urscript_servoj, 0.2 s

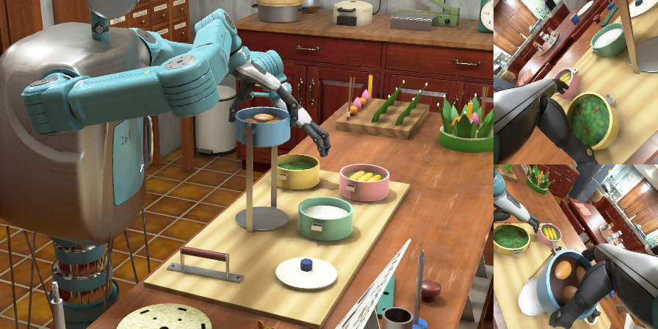R joints 114 16 -80 113 73 -95 85, 448 14 252, -5 -1 -100, 98 18 -5, 96, tips 16 -16 120, 21 115 117, 3 114 121. L joints 65 63 -56 123 60 -73 36, 488 251 100, -7 2 -100, -94 32 8, 96, tips 15 36 106, 21 -130 107, 4 -130 108. Torso joints 241. Base. Camera 726 -1499 749, -19 91 -36, 98 20 0
servoj([1.9840, 0.2732, -1.4035, 1.9704, 1.2681, -1.6587, 1.4858]) # right
rq_move(0) # right
set_thumb([0.016, -0.016, 0.120]) # right
set_index([0.021, 0.115, 0.117]) # right
set_middle([0.003, 0.114, 0.121]) # right
servoj([1.1393, 1.1082, -0.9743, 2.1435, 1.0387, -1.2670, 0.6299]) # left
rq_move(0) # left
set_thumb([0.015, 0.036, 0.106]) # left
set_index([0.021, -0.130, 0.107]) # left
set_middle([0.004, -0.130, 0.108]) # left
set_torso([0.241])
set_base([0.000, 0.000, 0.0000])

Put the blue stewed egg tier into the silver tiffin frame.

servoj([1.9105, 0.2800, -1.4650, 2.0163, 1.1741, -1.6252, 1.5296]) # right
set_thumb([0.014, -0.001, 0.124]) # right
set_index([0.021, 0.109, 0.120]) # right
set_middle([0.005, 0.106, 0.122]) # right
set_thumb([0.014, 0.037, 0.106]) # left
set_middle([0.004, -0.130, 0.109]) # left
set_base([0.000, 0.000, -0.0001])
